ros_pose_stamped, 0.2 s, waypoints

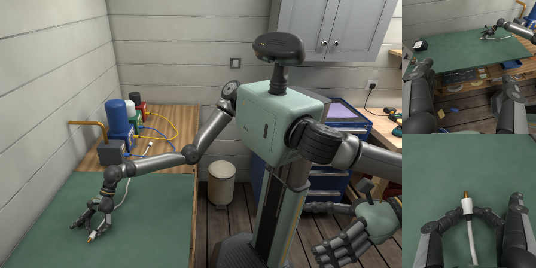R 792 -113 18, 52 42 -74, 71 -70 10, 14, tips 0 -19 143, 23 84 143, 0 13 143, -23 85 142. L 322 443 398, 70 -51 -50, -64 -75 -14, 126, tips 0 76 145, 23 -74 147, 0 -74 147, -23 -74 147. Base. Camera 704 629 840, -40 -76 -51, -89 46 1
right_pose: {position: {x: 0.7917, y: -0.1127, z: 0.0179}, orientation: {x: -0.853, y: -0.378, z: -0.347, w: 0.095}}
right_gripper: {position: 0.0140}
right_thumb: {thumb_x: 0.0000, thumb_y: -0.0187, thumb_z: 0.1429}
right_index: {index_x: 0.0230, index_y: 0.0844, index_z: 0.1429}
right_middle: {middle_x: 0.0000, middle_y: 0.0130, middle_z: 0.1433}
right_ring: {ring_x: -0.0230, ring_y: 0.0853, ring_z: 0.1422}
left_pose: {position: {x: 0.3223, y: 0.4432, z: 0.3983}, orientation: {x: 0.799, y: -0.333, z: 0.488, w: 0.116}}
left_gripper: {position: 0.1261}
left_thumb: {thumb_x: 0.0000, thumb_y: 0.0757, thumb_z: 0.1449}
left_index: {index_x: 0.0230, index_y: -0.0741, index_z: 0.1465}
left_middle: {middle_x: 0.0000, middle_y: -0.0741, middle_z: 0.1465}
left_ring: {ring_x: -0.0230, ring_y: -0.0741, ring_z: 0.1465}
base: {forward: 0.0000, left: 0.0000, turn_left: 0.000}

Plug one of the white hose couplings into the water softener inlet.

right_pose: {position: {x: 0.7827, y: -0.1195, z: 0.0388}, orientation: {x: -0.863, y: -0.361, z: -0.343, w: 0.081}}
right_gripper: {position: 0.0000}
right_thumb: {thumb_x: 0.0000, thumb_y: 0.0120, thumb_z: 0.1261}
right_index: {index_x: 0.0230, index_y: 0.0883, index_z: 0.1400}
right_middle: {middle_x: 0.0000, middle_y: -0.0283, middle_z: 0.1142}
right_ring: {ring_x: -0.0230, ring_y: 0.0847, ring_z: 0.1417}
left_pose: {position: {x: 0.3232, y: 0.4426, z: 0.3983}, orientation: {x: 0.799, y: -0.333, z: 0.488, w: 0.115}}
